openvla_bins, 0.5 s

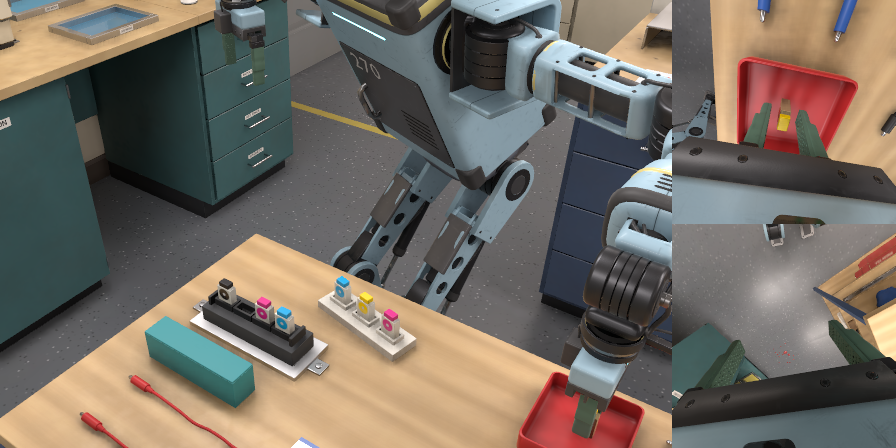R -175 -297 1340, 0 82 57, 53 48 -70, 110. L 312 236 871, 1 82 57, -59 47 -66, 33. Camera 724, 0 -82 -57

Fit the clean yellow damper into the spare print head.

128 128 128 128 128 128 255 127 109 116 128 128 128 77
